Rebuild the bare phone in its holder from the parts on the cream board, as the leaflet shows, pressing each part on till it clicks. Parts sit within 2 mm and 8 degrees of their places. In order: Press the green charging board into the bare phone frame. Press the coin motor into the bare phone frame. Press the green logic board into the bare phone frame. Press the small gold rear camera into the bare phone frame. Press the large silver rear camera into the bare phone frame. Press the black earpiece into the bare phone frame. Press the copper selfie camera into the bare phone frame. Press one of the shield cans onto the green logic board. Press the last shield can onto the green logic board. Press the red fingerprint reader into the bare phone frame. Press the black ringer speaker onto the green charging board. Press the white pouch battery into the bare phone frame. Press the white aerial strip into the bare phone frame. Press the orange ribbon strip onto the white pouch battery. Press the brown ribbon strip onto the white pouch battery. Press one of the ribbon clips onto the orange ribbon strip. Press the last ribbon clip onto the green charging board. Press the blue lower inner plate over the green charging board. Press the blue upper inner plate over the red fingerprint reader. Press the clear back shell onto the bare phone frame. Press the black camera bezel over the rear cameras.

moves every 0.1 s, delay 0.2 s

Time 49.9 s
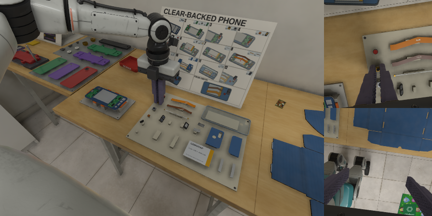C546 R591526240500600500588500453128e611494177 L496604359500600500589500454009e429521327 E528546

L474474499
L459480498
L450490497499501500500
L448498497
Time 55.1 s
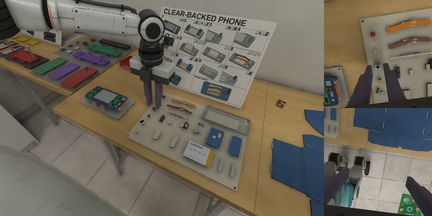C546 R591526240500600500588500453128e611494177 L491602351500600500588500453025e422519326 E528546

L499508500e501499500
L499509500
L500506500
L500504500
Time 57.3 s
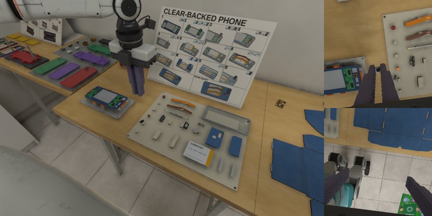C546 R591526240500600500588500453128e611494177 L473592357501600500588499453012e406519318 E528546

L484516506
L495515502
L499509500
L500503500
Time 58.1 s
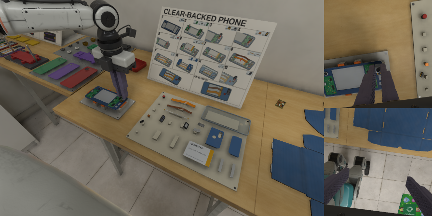C546 R591526240500600500588500453128e611494177 L462599360500600500588500452012e401523317 E528546

L500507500
L501506500
L501506500
L500507500
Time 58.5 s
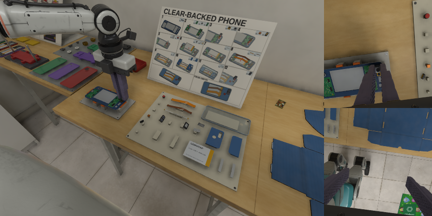C546 R591526240500600500588500453128e611494177 L462602360500600500588500453012e402524317 E528546

L500508500
L500512500
hold
L499512500
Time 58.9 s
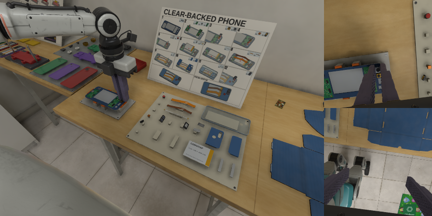C546 R591526240500600500588500453128e611494177 L462603361500600501588500453012e402524318 E528546

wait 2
L500509500499500500510
L500507500499500500506
L500504500
L503502498
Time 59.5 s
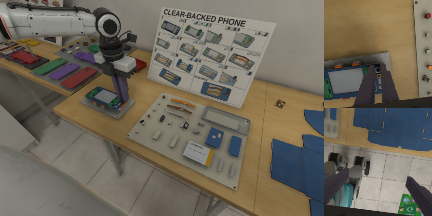C546 R591526240500600500588500453128e611494177 L462603361500600500588501453013e402524318 E528546

L503501498
hold
hold
hold
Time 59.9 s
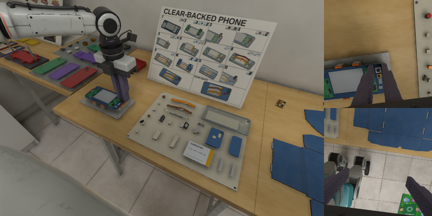C546 R591526240500600500588500453128e611494177 L462603360500600500588500453017e402524317 E528546

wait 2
L500499500499499499500
L500496500498498499500
L500492500495493497500e500496499
L501489499492488495508
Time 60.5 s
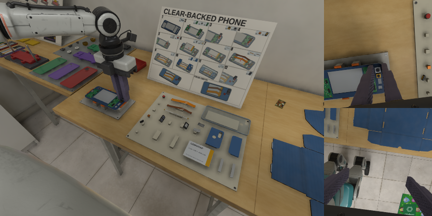C546 R591526240500600500588500453128e611494177 L462603360501600499589499455018e402524317 E528546

L502488498490486494500
L504488495490486495500
L507489491490486495500
L510491487489486496500
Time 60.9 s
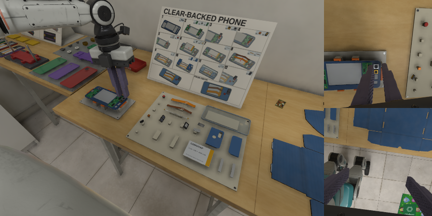C546 R591526240500600500588500453128e611494177 L463597359510599486596486474018e402523317 E528546

L513494484488486496500
L515496482488486497500
L515498482488487497500
L515499481487487497500
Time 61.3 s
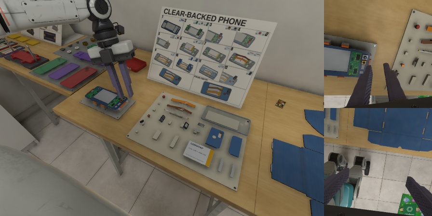C546 R591526240500600500588500453128e611494177 L469594353520594473598479498026e402524318 E528546

L515502481487487498500e501502501
L514503482487487499500e503500502
L513505484486488499500e503503502
L511507487486488499500e503507503
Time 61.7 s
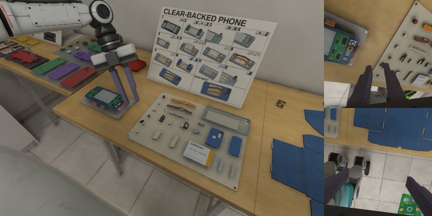C546 R591526240500600500588500453128e611494177 L475595344529587460595478522026e403525318 E528546

L508510490486489499500e503509503
L505510494486489500500e503511503
L503510497486489501500e505515505
L501509499485490501500e505517504
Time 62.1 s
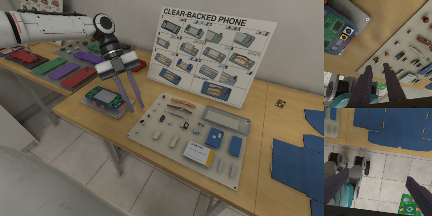C546 R591526240500600500588500453128e611494177 L479598340538577448589484542026e405529320 E528546

L500507499485490501500
L500504500486491501500
L500502500490494501500
L500502500495497501500e500508501
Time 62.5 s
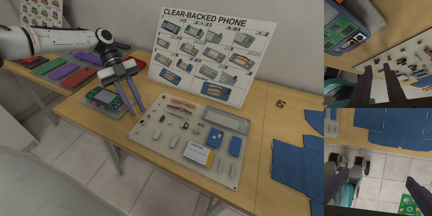C546 R591526240500600500588500453128e611494177 L479602339545566440583495556026e407534321 E528546

hold
hold
L500500500
hold
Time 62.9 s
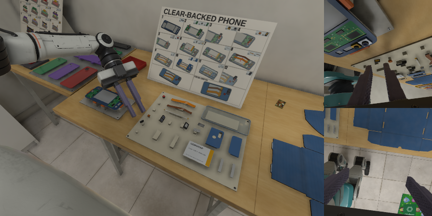C546 R591526240500600500588500453128e611494177 L479602340547562437580500560026e408538322 E528546

L500501499499500499500
L503505496497499497500
L505509493494499495500
L506508493492500494500e505519501
L506506493492500495500e504522500
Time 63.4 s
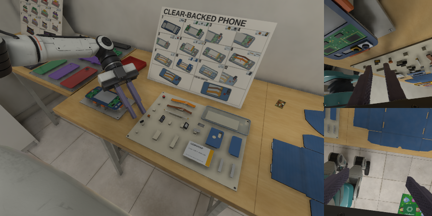C546 R591526240500600500588500453128e611494177 L480604338550557435580500560026e409540322 E528546

L504505494496500497500
L502502496
L501500499
hold
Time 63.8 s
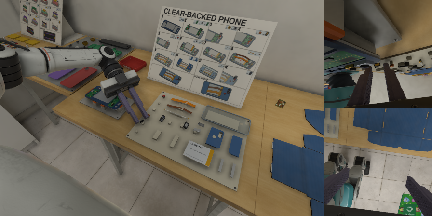C546 R591526240500600500588500453128e611494177 L482606335552550431580500560026e409546322 E528546

L500501500500500500485
hold
L500500500
hold
hold
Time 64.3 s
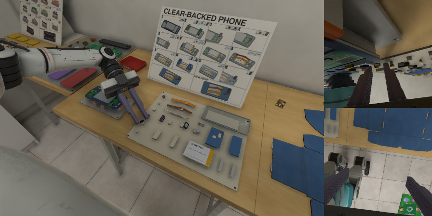C546 R591526240500600500588500453128e611494177 L482606335552550431580500560022e409546322 E528546

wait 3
L500499501
L499497502
L498495503
L497495503
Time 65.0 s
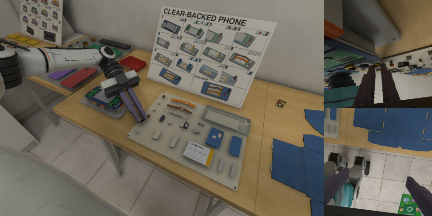C546 R591526240500600500588500453128e611494177 L482606336552550431580500560013e410546323 E528546

L498495502501500500500
L499495501503500499500
L502494499509502499500
L504494497515505498500
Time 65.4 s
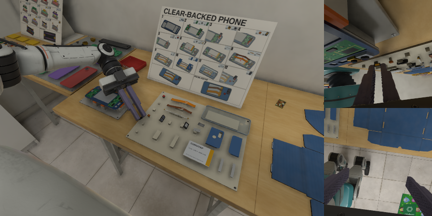C546 R591526240500600500588500453128e611494177 L481603337552551432580498560013e408544322 E528546

L506495494517506498500
L508496492518506498500
L511497491518506498500
L512498490517506499500
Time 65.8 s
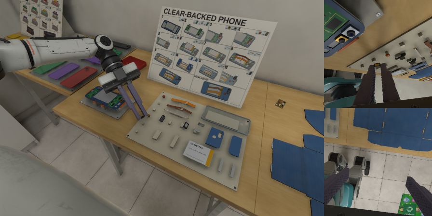C546 R591526240500600500588500453128e611494177 L484601334549566442584482551013e402540319 E528546

L513499489517507499500
L515498488517508499500
L516499487517508500500
L516499486517508501500
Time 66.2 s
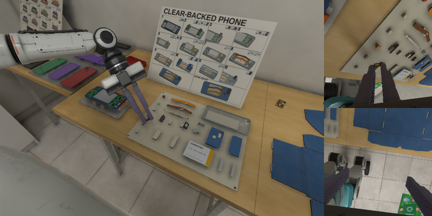C546 R591526240500600500588500453128e611494177 L490600330545578457588469535013e398537316 E528546

L516500486516508501500
L516500486516508501500
L517500486516509502500
L516501486516509502500
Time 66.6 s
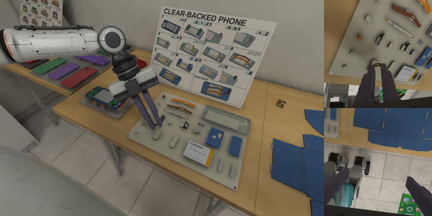C546 R591526240500600500588500453128e611493177 L497600323539588473592464515013e400535317 E528546

L515502487516509503500
L514503488516510503500e519488510
L512504489515510504500
L510504490515510505500
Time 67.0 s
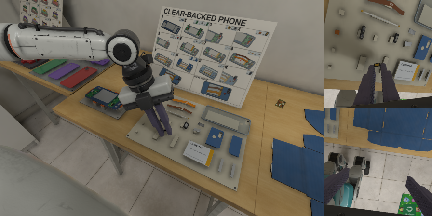C546 R591526240500600500588500453128e611494177 L503601318533594488594467496013e405532320 E528546

L508506493515510505500
L506507495515509505500
L503506497515509506500
L501505499514510507500
